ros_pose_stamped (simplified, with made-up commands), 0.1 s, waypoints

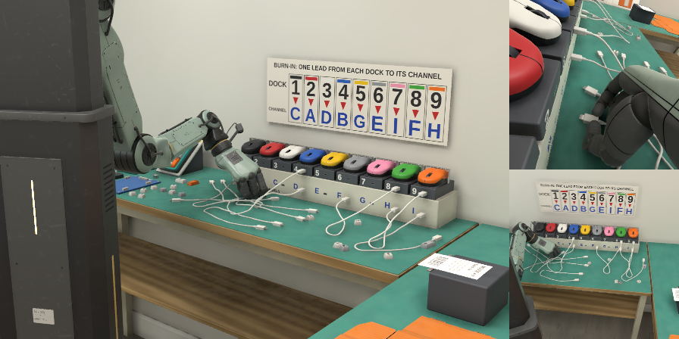R 538 -292 -1, 25 -25 -93, -71 -70 0, 0, tips 22 43 128, 24 70 131, 8 52 81, -13 49 72. Base. Camera -1298 -672 552, 95 20 -24, 21 -98 0
pose: {position: {x: 0.5377, y: -0.2917, z: -0.0014}, orientation: {x: 0.907, y: -0.380, z: 0.168, w: 0.070}}
gripper: {position: 0.0000}
thumb: {thumb_x: 0.0222, thumb_y: 0.0426, thumb_z: 0.1284}
index: {index_x: 0.0245, index_y: 0.0703, index_z: 0.1309}
middle: {middle_x: 0.0082, middle_y: 0.0523, middle_z: 0.0811}
ring: {ring_x: -0.0134, ring_y: 0.0489, ring_z: 0.0718}
base: {forward: 0.0000, left: 0.0000, turn_left: 0.000}

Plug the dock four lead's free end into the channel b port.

pose: {position: {x: 0.5377, y: -0.2917, z: 0.0004}, orientation: {x: 0.905, y: -0.384, z: 0.167, w: 0.073}}
thumb: {thumb_x: 0.0247, thumb_y: 0.0620, thumb_z: 0.1178}
index: {index_x: 0.0282, index_y: 0.0511, index_z: 0.1192}
middle: {middle_x: 0.0082, middle_y: 0.0523, middle_z: 0.0795}
ring: {ring_x: -0.0134, ring_y: 0.0493, ring_z: 0.0707}
base: {forward: 0.0002, left: 0.0000, turn_left: 0.001}
